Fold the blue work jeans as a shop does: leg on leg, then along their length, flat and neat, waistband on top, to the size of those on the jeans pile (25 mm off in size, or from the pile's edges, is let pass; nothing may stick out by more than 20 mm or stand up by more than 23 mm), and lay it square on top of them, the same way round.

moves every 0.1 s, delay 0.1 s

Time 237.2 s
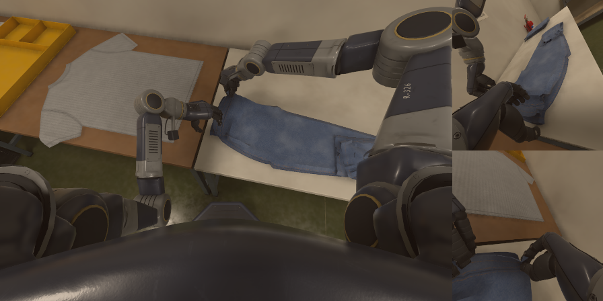C567 R505633371502600497438503579000t516537625i522552626m509552627r488547622l472549609e581547314 L484638335520598507407521469062t515492624i521414625m504414625r488414622l473412609e448627258 E500566

R503493496502497501500e506495497 L497495502500508500500
R502494496 L498496501500507500500
R502496496501498501500 L499497501500506500500
R501497498 L499498500500504500500
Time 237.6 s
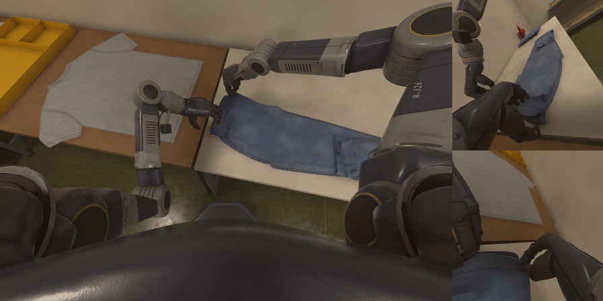C567 R506630370501600499436501577000t516537625i522552626m509552627r488547622l472549609e582545313 L483637336520598505404521479062t515492624i521414625m504414625r488414622l473412609e448626263 E500566

R500498498 L500498500500502500500
hold
hold
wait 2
R501498499501499500500 L501499501501500500500
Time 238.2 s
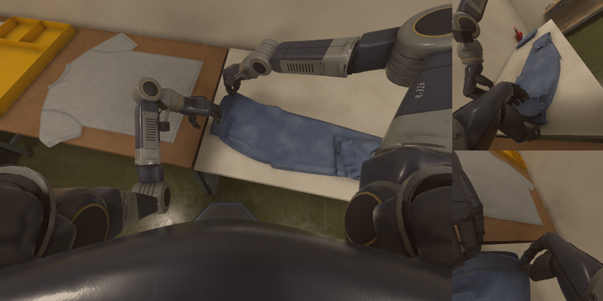C567 R506630370500600500435500576000t516537625i522552626m509552627r488547622l472549609e583545312 L483636336520598504404521482062t515492624i521414625m504414625r488414622l473412609e447625265 E500566

R501497498 L502500503502499500500
R501495497 L504501505503499499500
R501494497500499500500 L506501507505499498500
R502493497 L507503508506498498500
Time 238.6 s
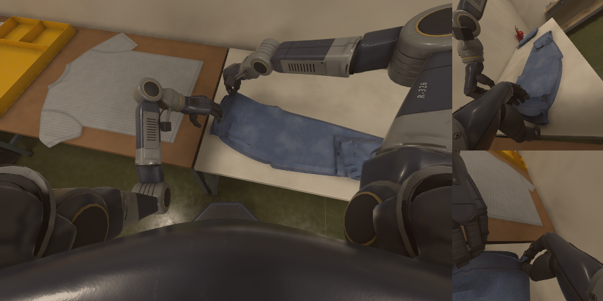C567 R506629369500600500435500576000t516537625i522552626m509552627r488547622l472549609e584545312 L484636338521598506404522482062t515492624i521414625m504414625r488414622l473412609e447625265 E500566

R502493496500499500500 L507505509506497498500
R502493496500499500500 L507506508507497498500
R503493496500499500500 L506507506507497498500
R503493496500499500500 L505509504507497498500
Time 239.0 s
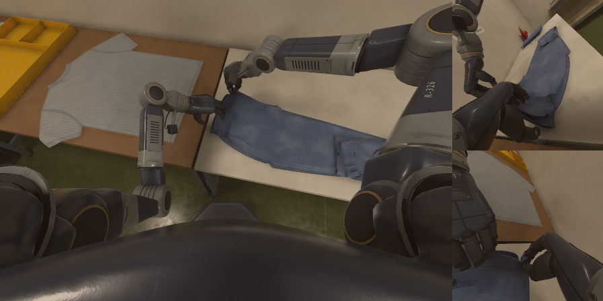C567 R507626368500600500434500575000t516537625i522552626m509552627r488547622l472549609e586543311 L488638342523596516406526480062t515492624i521414625m504414625r488414622l473412609e448626262 E500566

R503493496500498500500 L504510502506497498500
R502493495 L503512500505498499500
R503493496 L503513499
R503494496 L502515498502500500500
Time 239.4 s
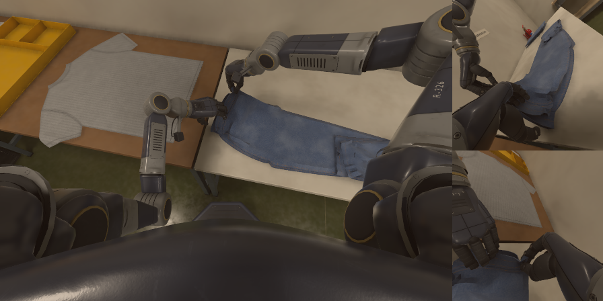C567 R509623367500600500432500573000t516537625i522552626m509552627r488547622l472549609e589542309 L490644344525593526407530479062t515492624i521414625m504414625r488414622l473412609e448627256 E500566

R502495496 L501515499
R501496497 L501512499
R501497498e499496500 L501507499
R501498498e499497500 L500503499
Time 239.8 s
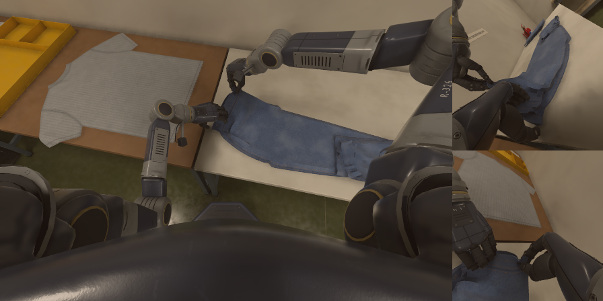C567 R510622366500600500432500573000t516537625i522552626m509552627r488547622l472549609e590541309 L490649344525593527407531480062t515492624i521414625m504414625r488414622l473412609e448627254 E500566

hold
hold
hold
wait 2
L500499500500500499500
